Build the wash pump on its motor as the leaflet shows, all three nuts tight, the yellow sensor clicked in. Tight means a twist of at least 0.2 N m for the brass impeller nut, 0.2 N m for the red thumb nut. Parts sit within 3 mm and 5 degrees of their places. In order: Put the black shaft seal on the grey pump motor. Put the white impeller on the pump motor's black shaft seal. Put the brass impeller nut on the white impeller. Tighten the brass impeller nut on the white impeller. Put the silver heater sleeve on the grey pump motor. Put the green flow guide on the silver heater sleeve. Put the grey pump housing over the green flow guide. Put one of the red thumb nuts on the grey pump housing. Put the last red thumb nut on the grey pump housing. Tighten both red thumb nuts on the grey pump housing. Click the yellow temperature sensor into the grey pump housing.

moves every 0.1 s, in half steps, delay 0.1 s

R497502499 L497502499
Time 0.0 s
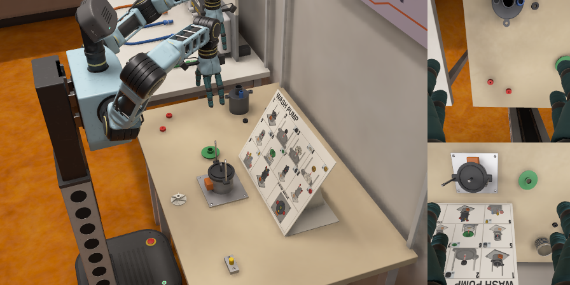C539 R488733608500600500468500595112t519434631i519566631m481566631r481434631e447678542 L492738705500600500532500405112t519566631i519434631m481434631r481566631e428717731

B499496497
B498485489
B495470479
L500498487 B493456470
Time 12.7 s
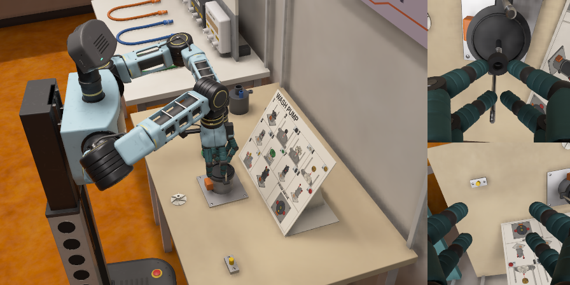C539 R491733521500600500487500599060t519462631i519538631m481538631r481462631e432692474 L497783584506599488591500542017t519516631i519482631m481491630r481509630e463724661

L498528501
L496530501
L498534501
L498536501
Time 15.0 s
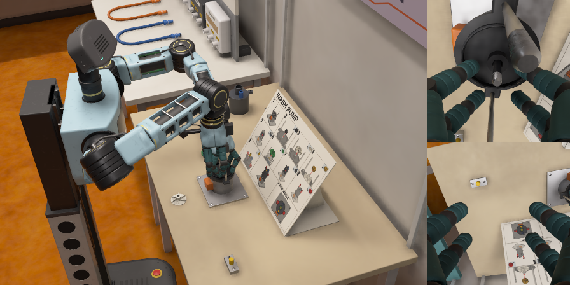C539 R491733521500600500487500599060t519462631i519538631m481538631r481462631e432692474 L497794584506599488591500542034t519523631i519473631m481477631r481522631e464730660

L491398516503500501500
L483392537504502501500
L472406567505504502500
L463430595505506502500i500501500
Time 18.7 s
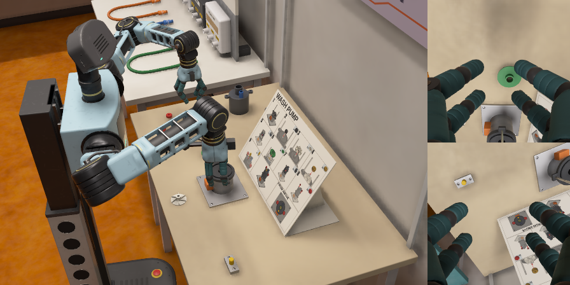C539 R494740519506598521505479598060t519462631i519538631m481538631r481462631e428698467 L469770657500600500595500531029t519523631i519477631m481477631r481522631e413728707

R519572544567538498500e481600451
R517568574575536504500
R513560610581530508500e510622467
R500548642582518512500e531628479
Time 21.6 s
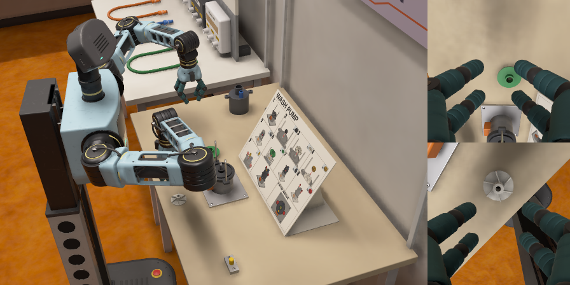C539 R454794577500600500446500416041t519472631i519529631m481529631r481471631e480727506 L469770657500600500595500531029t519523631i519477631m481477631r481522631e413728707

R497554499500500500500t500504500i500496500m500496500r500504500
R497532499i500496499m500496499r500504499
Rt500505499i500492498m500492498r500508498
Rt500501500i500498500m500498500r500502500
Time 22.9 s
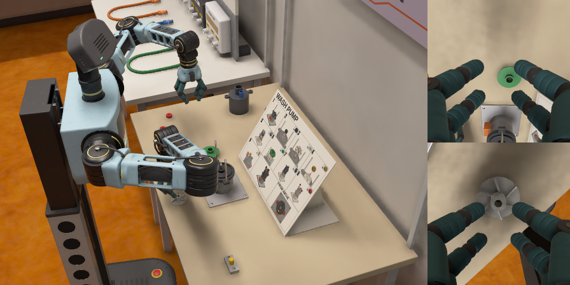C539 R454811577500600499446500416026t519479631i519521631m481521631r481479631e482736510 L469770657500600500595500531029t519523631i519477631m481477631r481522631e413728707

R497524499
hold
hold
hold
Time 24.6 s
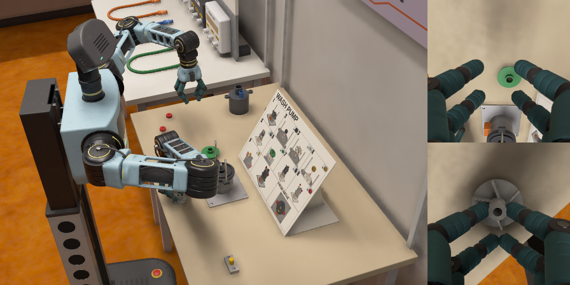C539 R453815578500600499444499417013t519484631i519514631m481507628r481493628e482739511 L469770657500600500595500531029t519523631i519477631m481477631r481522631e413728707

R499452498e499466492 Le500500500
R497454499
R497464499
R497480499
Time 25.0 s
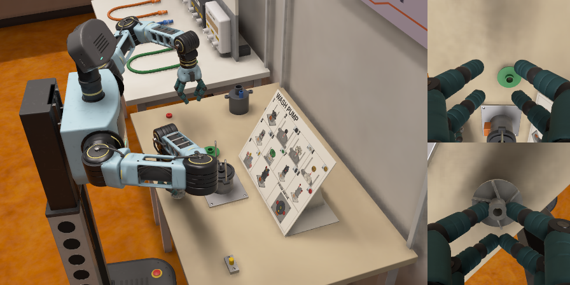C539 R453807578500600500445500416013t519484631i519514631m481507628r481493628e482734509 L469770657500600500595500531029t519523631i519477631m481477631r481522631e413728707

hold
hold
hold
R510490503498506501500
R522476509498514501500
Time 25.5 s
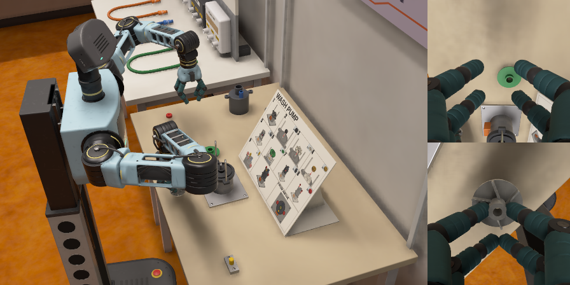C539 R453806578500600500445500416013t519484631i519514631m481507628r481493628e482733509 L469770657500600500595500531029t519523631i519477631m481477631r481522631e413728707

R544452517500524500500
R561434523499532498500
R575420527499538498500
R582416529500542500500
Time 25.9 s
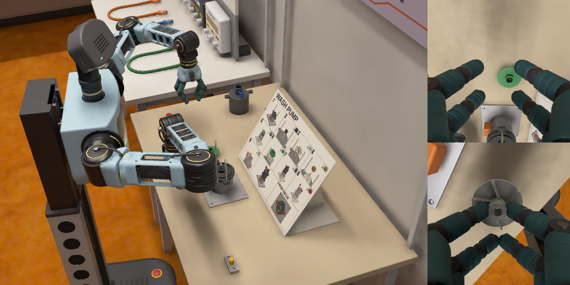C539 R460799580500600500436500423013t519484631i519514631m481507628r481493628e481729509 L469770657500600500595500531029t519523631i519477631m481477631r481522631e413728707

R585416532500544500500
R588416533500546500500
R590420534499546498500
R592428534499544498500
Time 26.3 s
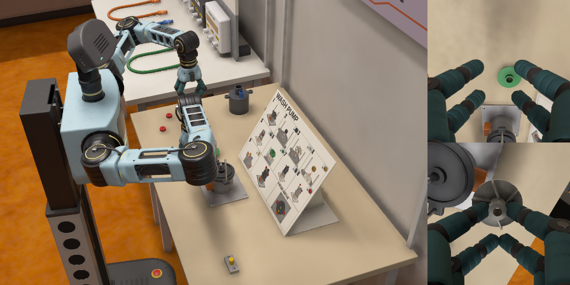C539 R475784586499600499418499442013t519484631i519514631m481507628r481493628e481724510 L469770657500600500595500531029t519523631i519477631m481477631r481522631e413728707

R584450530500538500500
R570476526500532500500
R546516516499522498500
R524550509499514498500
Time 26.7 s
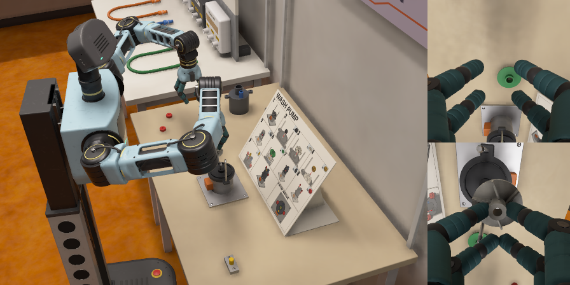C539 R489774591498600499407498464013t519484631i519514631m481507628r481493628e481720516 L469770657500600500595500531029t519523631i519477631m481477631r481522631e413728707

R509562501
R499554498
R497534499
hold
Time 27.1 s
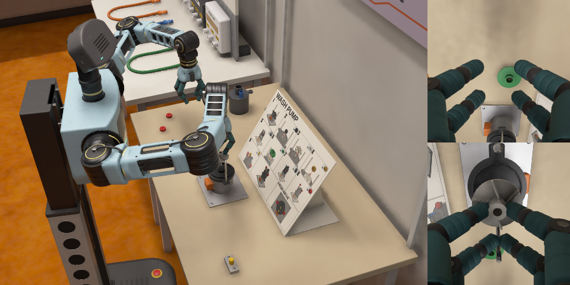C539 R493782593498600498405498470013t519484631i519514631m481507628r481493628e482724518 L469770657500600500595500531029t519523631i519477631m481477631r481522631e413728707

hold
hold
hold
R499510496
R497518497
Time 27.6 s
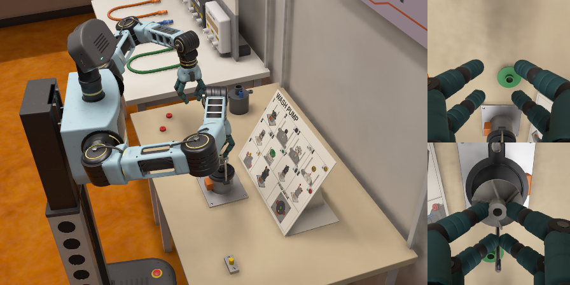C539 R493784593499600498405498469013t519484631i519514631m481507628r481493628e482725518 L469770657500600500595500531029t519523631i519477631m481477631r481522631e413728707

R497524497
R497526497
R499530498e500502500
R499536498e501506502
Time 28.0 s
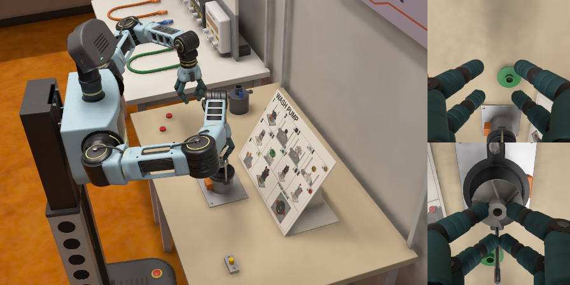C539 R493787592499600498405498469013t519484631i519514631m481507628r481493628e482726518 L469770657500600500595500531029t519523631i519477631m481477631r481522631e413728707

R499536498
R497532499
R497522499
hold
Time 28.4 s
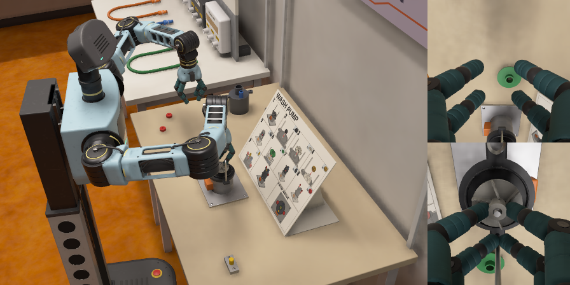C539 R493793592499600498405498469013t519484631i519513631m481507628r481493628e482727518 L469770657500600500595500531029t519523631i519477631m481477631r481522631e413728707

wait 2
Rt500502500i500495499m500499500r500501500
Rt500501500i500501500m500499500r500499500
Rt500498500i500502500m500502500r500498500
Rt500496500i500504500m500505500r500496500
Rt500494500i500507500m500510501r500491501
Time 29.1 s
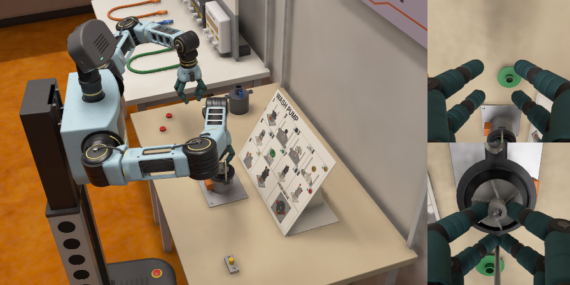C539 R493794592499600498405498469015t519483631i519515631m481507629r481492629e483728518 L469770657500600500595500531029t519523631i519477631m481477631r481522631e413728707

Rt500494500i500507500m500510502r500490502
Rt500498500i500504500m500509502r500491502
hold
R499492498t500501500m500504501r500496501
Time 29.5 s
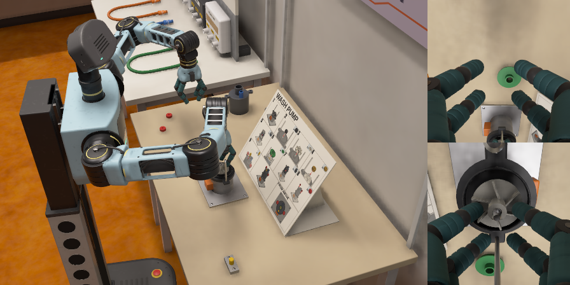C539 R493794592499600498405498469028t519477631i519521631m481517630r481483630e483728518 L469770657500600500595500531029t519523631i519477631m481477631r481522631e413728707

R499476498
R499450496
R497420492
R498402475
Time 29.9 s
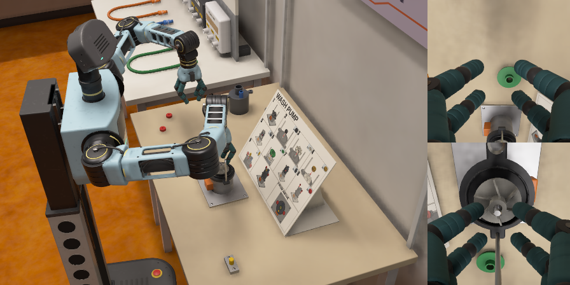C539 R493790592499600498405499469027t519478631i519521631m481521631r481479631e482727518 L469770657500600500595500531029t519523631i519477631m481477631r481522631e413728707

R499396449
R502408419500500500500
R502426396
R503448379500500500500
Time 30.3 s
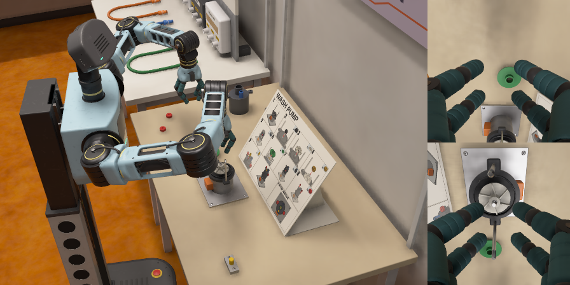C539 R493773586499600499405499469027t519478631i519521631m481521631r481479631e480719511 L469770657500600500595500531029t519523631i519477631m481477631r481522631e413728707

R504464370
R504478365
R504488365
R504494365498500501500
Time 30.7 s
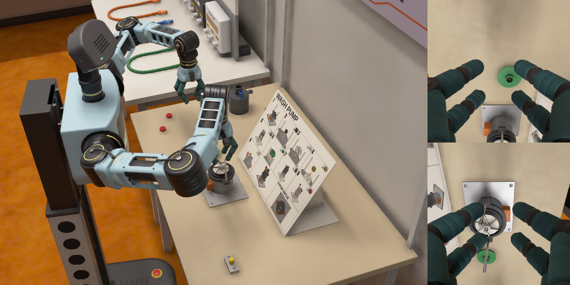C539 R494766565500600500405500469027t519478631i519521631m481521631r481479631e473719491 L469770657500600500595500531029t519523631i519477631m481477631r481522631e413729707

R504500363e428520407
R504506363e421520413
R502510364
R502512366
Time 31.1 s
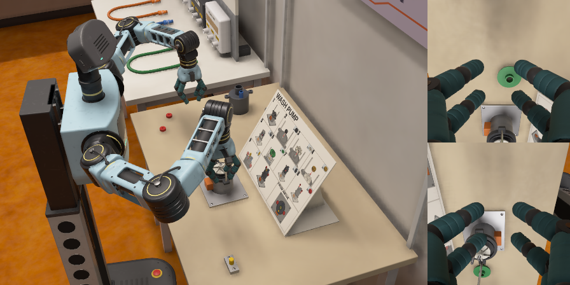C539 R495765541500600500405500469027t519478631i519521631m481521631r481479631e461722474 L469770657500600500595500531029t519523631i519477631m481477631r481522631e413728707

R502516364
R503518368
R503520374500502500500
R501520394
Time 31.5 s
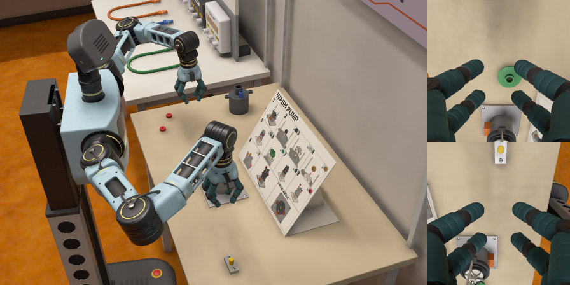C539 R496767519500600500405500469027t519478631i519521631m481521631r481479631e446728463 L469770657500600500595500531029t519523631i519477631m481477631r481522631e413728707

R502516421
R500514451
R500508475
hold
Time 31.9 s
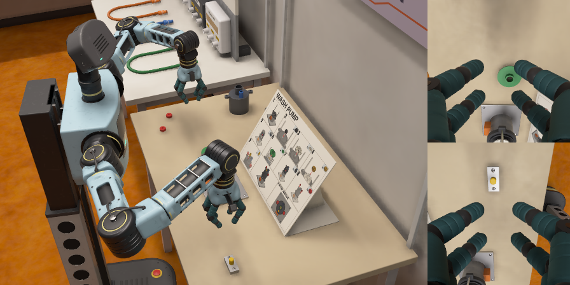C539 R497769504500600501405500470027t519478631i519521631m481521631r481479631e437731459 L469770657500600500595500531029t519523631i519477631m481477631r481522631e413728707

hold
R498504501
hold
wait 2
R498506501
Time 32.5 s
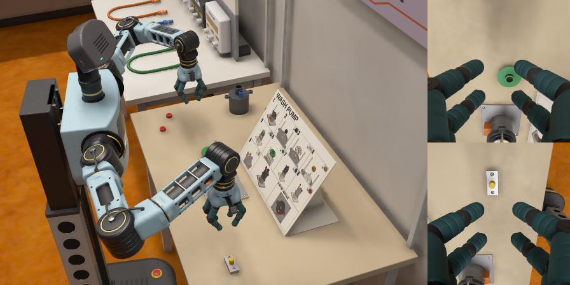C539 R497769502500600500405500470027t519478631i519521631m481521631r481479631e436732458 L469770657500600500595500531029t519523631i519477631m481477631r481522631e413728707

hold
hold
hold
B501500500
B507504500
